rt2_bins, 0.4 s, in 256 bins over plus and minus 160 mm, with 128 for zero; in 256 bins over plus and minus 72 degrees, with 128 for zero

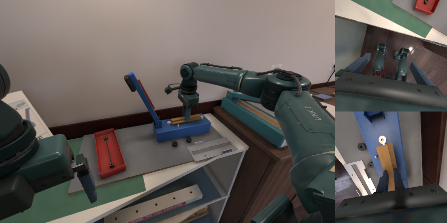R 555 -392 96, 1 0 -100, 98 -20 1, 15. L 296 60 202, 0 0 -100, 0 -100 0, 110. Base. Camera 108 -44 450, 75 -42 -51, -49 -87 0

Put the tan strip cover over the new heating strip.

0 128 128 120 128 128 128 232 128 128 128 128 128 128 0 128 128 128
